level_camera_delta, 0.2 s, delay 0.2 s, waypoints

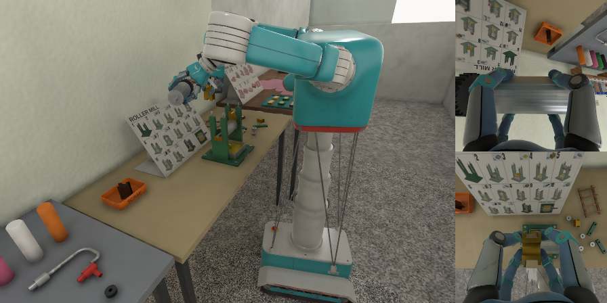R -96 285 1054, -38 90 20, 90 31 32, 32, tips 0 -22 123, 24 0 123, 0 23 123, -23 0 122. L -182 237 863, -76 65 3, 42 52 -74, 73, tips 0 44 123, 45 0 123, 0 -42 123, -43 0 123. Base. Camera 619, -3 49 87, 100 6 0

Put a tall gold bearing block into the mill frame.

R520510480499501499486t501520489i471500483m504471484r527501484 L500496506501500500486t501479496i464501487m510532490r525501494 B502500501
